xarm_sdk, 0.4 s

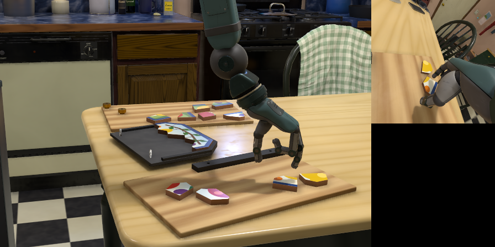R 616 -118 809, 0 8 -100, 94 -33 -3, 41, tips 15 8 124, 15 85 126, 6 43 75. Base. Camera 409 -1138 1198, 1 96 -29, 100 0 2
arm.set_servo_cartesian([616.0, -117.9, 808.5, -178.3, -4.0, 70.5])
arm.set_gripper_position(360)
arm.move_thumb(14.6, 8.4, 124.3)
arm.move_index(15.2, 84.6, 125.6)
arm.move_middle(6.5, 43.4, 74.6)
base.move(0.0, 0.0, 0.0)

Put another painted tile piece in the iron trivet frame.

arm.set_servo_cartesian([632.9, -141.2, 803.6, -179.7, -4.4, 68.4])
arm.move_thumb(14.9, 9.1, 124.2)
arm.move_middle(6.3, 43.6, 74.9)
